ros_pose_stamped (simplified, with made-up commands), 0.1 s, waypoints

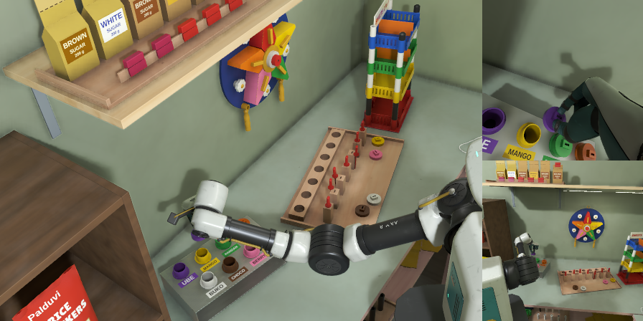R 649 -387 152, 0 0 -100, 60 -80 0, 2, tips 16 35 124, 16 58 125, 7 45 63, -10 42 56, -22 42 51. Base. Camera 340 612 1250, 12 -75 -65, -99 -7 -10
pose: {position: {x: 0.6491, y: -0.3866, z: 0.1522}, orientation: {x: -0.948, y: -0.317, z: 0.002, w: 0.001}}
gripper: {position: 0.0019}
thumb: {thumb_x: 0.0155, thumb_y: 0.0348, thumb_z: 0.1239}
index: {index_x: 0.0158, index_y: 0.0584, index_z: 0.1252}
middle: {middle_x: 0.0066, middle_y: 0.0450, middle_z: 0.0629}
ring: {ring_x: -0.0100, ring_y: 0.0423, ring_z: 0.0558}
little: {little_x: -0.0219, little_y: 0.0415, little_z: 0.0506}
base: {forward: 0.0000, left: 0.0000, turn_left: 0.000}

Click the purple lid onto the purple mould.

pose: {position: {x: 0.6489, y: -0.3875, z: 0.1522}, orientation: {x: -0.948, y: -0.317, z: 0.001, w: 0.001}}
gripper: {position: 0.0000}
thumb: {thumb_x: 0.0160, thumb_y: 0.0470, thumb_z: 0.1199}
index: {index_x: 0.0178, index_y: 0.0465, index_z: 0.1209}
middle: {middle_x: 0.0066, middle_y: 0.0450, middle_z: 0.0627}
ring: {ring_x: -0.0095, ring_y: 0.0410, ring_z: 0.0570}
little: {little_x: -0.0211, little_y: 0.0406, little_z: 0.0513}
base: {forward: 0.0084, left: 0.0118, turn_left: 0.131}
